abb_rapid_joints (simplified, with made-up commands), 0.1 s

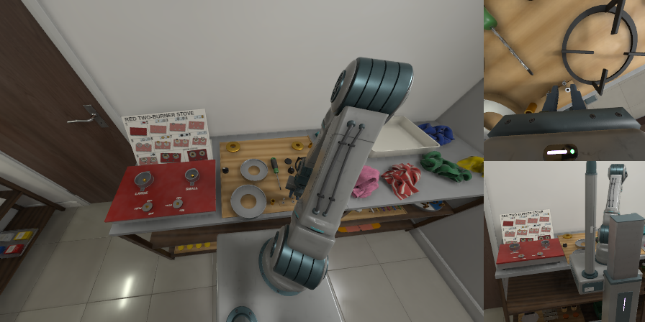R joints 28 30 1 142 -1 8 1, 336 -140 47, 0 1 -100, -45 -89 -1, 23. Torso joints 553. Base. Camera -1 143 759, 63 -6 -78, -9 -100 0
MoveAbsJ [27.9,30.4,0.9,141.8,-1.2,7.9,1.1], v10, fine, tool0;
g_MoveTo 23.2;
Set_torso [552.8];
Set_base [0.0,0.0,0.0];

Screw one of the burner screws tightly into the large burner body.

MoveAbsJ [27.8,32.6,0.8,141.6,-1.2,5.9,1.1], v100, fine, tool0;
